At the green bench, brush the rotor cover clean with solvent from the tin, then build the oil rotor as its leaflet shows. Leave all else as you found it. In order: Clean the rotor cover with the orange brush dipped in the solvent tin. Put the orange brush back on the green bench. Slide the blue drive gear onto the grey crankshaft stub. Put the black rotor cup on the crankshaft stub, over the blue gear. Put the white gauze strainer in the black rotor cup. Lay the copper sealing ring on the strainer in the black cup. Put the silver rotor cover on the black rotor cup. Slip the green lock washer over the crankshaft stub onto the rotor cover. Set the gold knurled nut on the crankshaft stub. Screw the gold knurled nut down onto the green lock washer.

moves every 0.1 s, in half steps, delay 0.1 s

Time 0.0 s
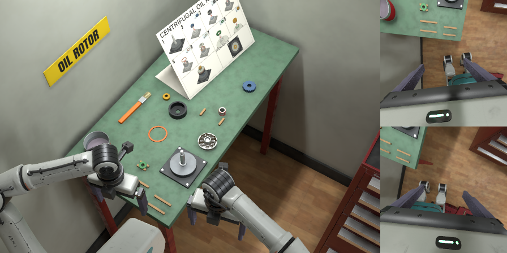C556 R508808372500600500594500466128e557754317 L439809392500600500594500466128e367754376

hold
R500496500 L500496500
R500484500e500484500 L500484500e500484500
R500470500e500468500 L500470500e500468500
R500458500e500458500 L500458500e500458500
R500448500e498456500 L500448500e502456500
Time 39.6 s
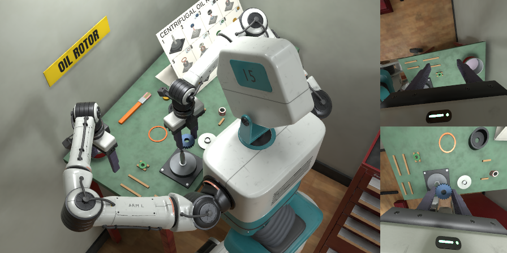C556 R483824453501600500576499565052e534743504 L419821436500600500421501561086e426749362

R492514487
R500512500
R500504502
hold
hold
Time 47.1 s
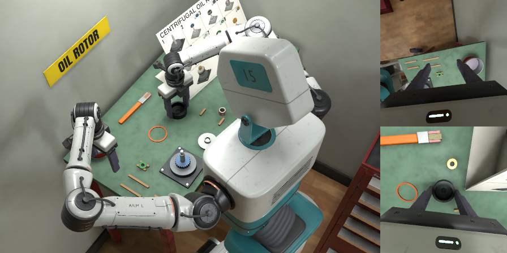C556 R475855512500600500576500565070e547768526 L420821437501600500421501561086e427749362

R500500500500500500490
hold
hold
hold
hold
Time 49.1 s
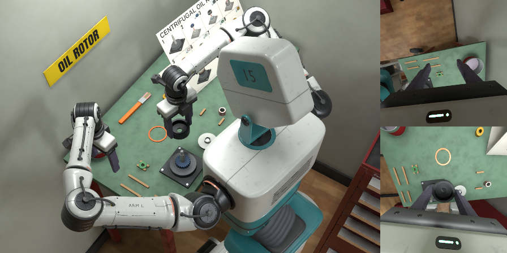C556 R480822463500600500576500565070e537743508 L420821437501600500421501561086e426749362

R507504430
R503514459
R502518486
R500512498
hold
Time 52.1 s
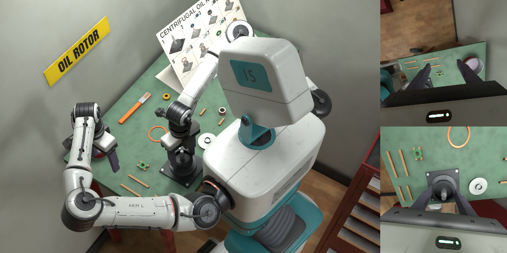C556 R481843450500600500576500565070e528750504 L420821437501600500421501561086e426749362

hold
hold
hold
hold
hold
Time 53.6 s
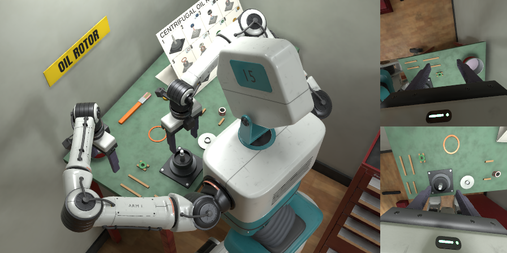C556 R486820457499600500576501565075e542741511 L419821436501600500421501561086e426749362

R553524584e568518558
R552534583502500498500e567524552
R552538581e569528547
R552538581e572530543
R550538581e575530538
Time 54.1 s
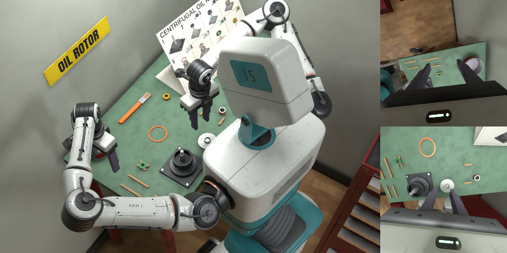C556 R500828480499600500576501566041e562748525 L420821436501600500421501561086e426750362

R550538581e574532532
R550538581e576534528
R550538581e577534522
R547540573e569534515
R538542559e552532510
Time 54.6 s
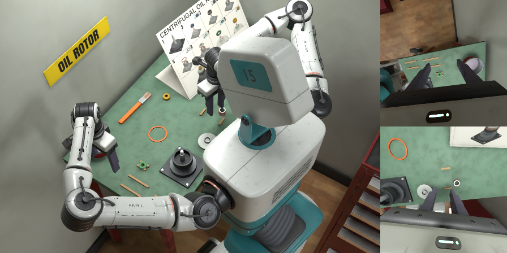C556 R514838502499600500576501565041e583758532 L420821437501600500421501561086e426749362

R525538540e531524505
R512530520
R503522506
R500510500
hold
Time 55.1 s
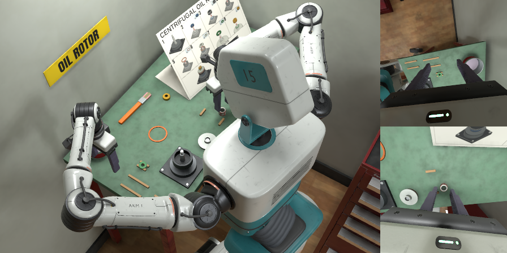C556 R518846509500600500576500565041e588762533 L420821437501600500421501561086e427749362

hold
hold
hold
R500506500
R500514502
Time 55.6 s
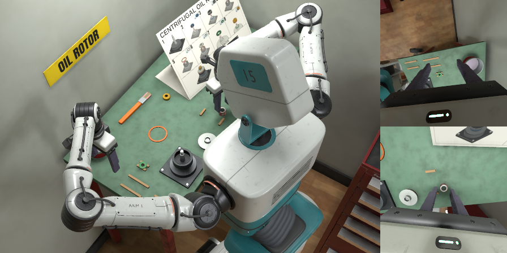C556 R518846509500600500576500565041e587762533 L420821437501600500421501561086e427749362

R500522502
R500526502
R500522502
R498516500
R498508500500500500500
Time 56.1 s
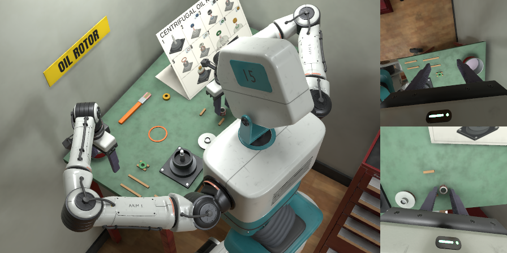C556 R518852510500600500576500565041e586765534 L420821437501600500421501561086e427749362

hold
hold
R500498500500500500481
hold
R500500500
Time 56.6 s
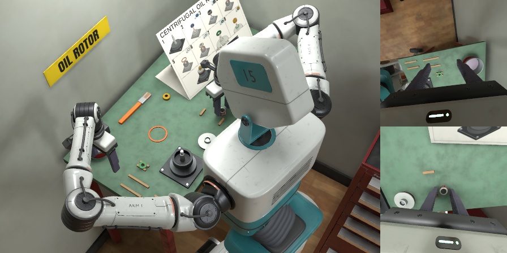C556 R518853510500600500576500565041e586765534 L420821437501600500421501561086e427749362

hold
hold
hold
R500500500500500500495
hold
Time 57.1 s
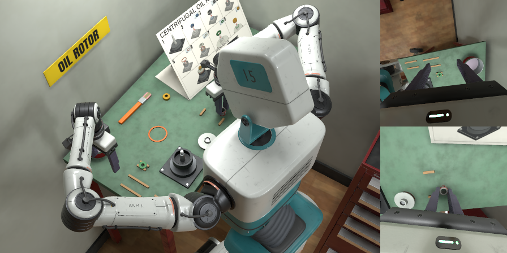C556 R518853510500600500576500565026e586765534 L420821437501600500421501561086e427749362

hold
R500490500
R499476496
R491458483
R478446467e472466492
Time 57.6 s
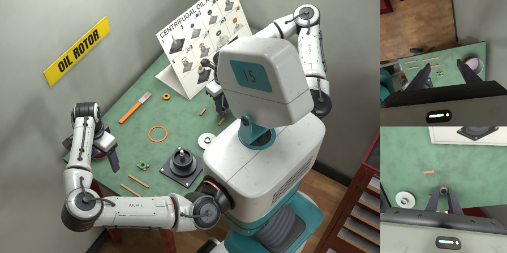C556 R518849509500600500576500565026e586763534 L420821437501600500421501561086e427749362

R462448443e445460489
R451458423e422462485
R445462412e413464478
R445460412498500500500e414466472
R445460412e417468465
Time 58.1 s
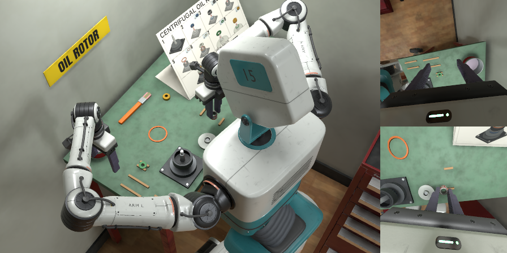C556 R506836491500600501576499565026e566752528 L419821437500600500421501561086e426749362

R445462412e418470459
R447462412e421472452
R447462412e424474448
R445462412e428476443
R445462414
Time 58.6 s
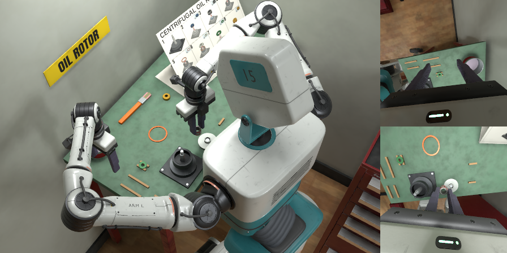C556 R491826466501600501576499565026e544744514 L420821437500600500421501561086e426749362

R451468423
R459478436
R475498462
R491516485
R498516498
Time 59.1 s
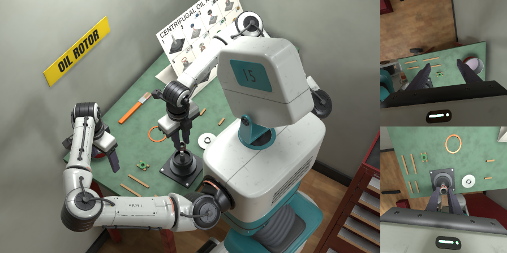C556 R481821450500600500576500565026e533743503 L419821436501600500421501561086e426749362

hold
hold
hold
hold
R500508502
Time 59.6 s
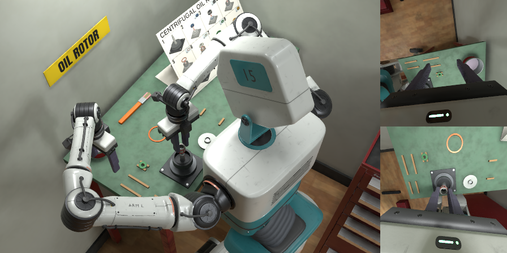C556 R481822450500600500576500566026e532743504 L420821437501600500421501561086e426749362

R500516502
R500524500
R500528500
R500532500
R500532500e493506497
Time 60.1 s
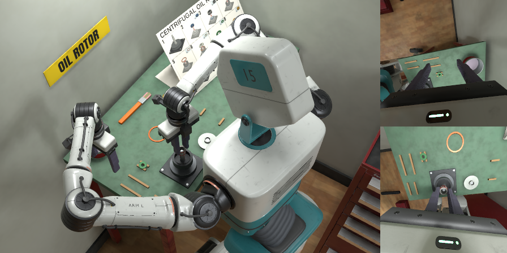C556 R481828450500600500576500565026e531746504 L420821437501600500421501561086e426749362

R500536500
R500540500
R500532500
R500520500
hold
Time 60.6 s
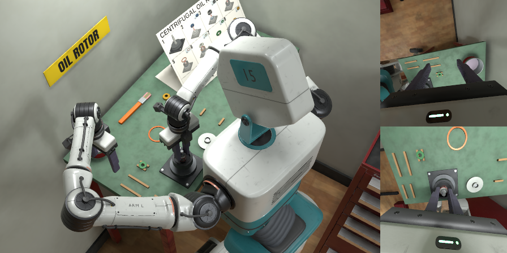C556 R481837450500600500576500565026e529749504 L419821437501600500421501561086e426749362

hold
R500500500
hold
hold
R500500500500500500510
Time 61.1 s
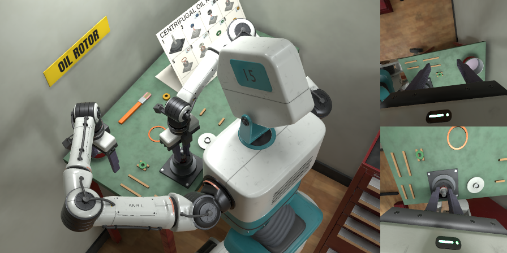C556 R481838450500600500576500565026e529749504 L420821437501600500421501561086e426749362

hold
hold
hold
hold
hold
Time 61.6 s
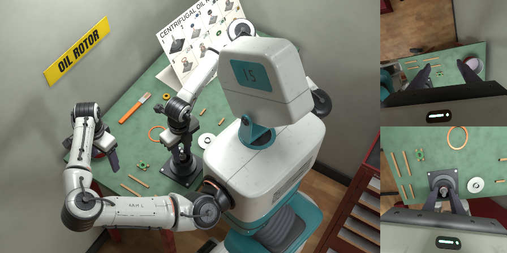C556 R481838450500600500576500565036e529749504 L420821437501600500421501561086e426749362

R500494500 L503502504500502502500
R500484500 L510506512500504502500
R500466500 L521514527500508500500
R500446500 L534522545500512500500
R510432509502500500503 L545530561500516500500
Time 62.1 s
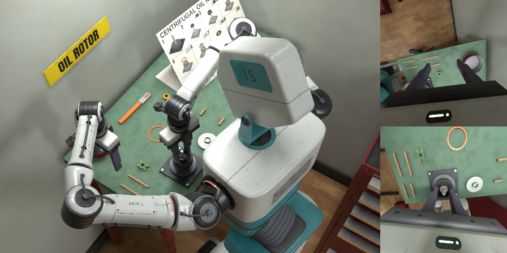C556 R481832450500600500575500566036e531746504 L423824441500600500423500564086e426749368

R530426519 L555536574500520500500
R552442534500500500500e562468532 L560538581502522500500e507496588
R575474548e577480548 L562538583502522500500e511498591
R586496555e583496557 L561538583502522500500e514508593
R588504556e586504557 L561540583502522500500e518514594
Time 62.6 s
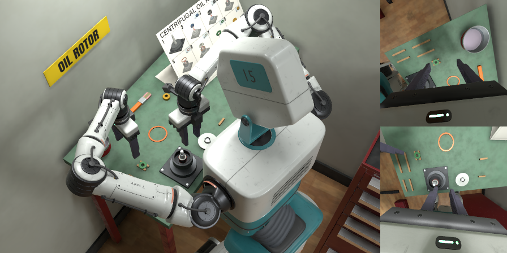C556 R494819459499600500576500566039e548740514 L438833461500600499437500578086e428749392

R589506558e592510552 L561540583502522500500e524518593
R591506558e597514549 L561538583502522500500e530524592
R588506556e602520542 L555540574502520500500e528526583
R588508556e607526535 L545544561502516500500
R582508553e606530527 L531540541502510500500
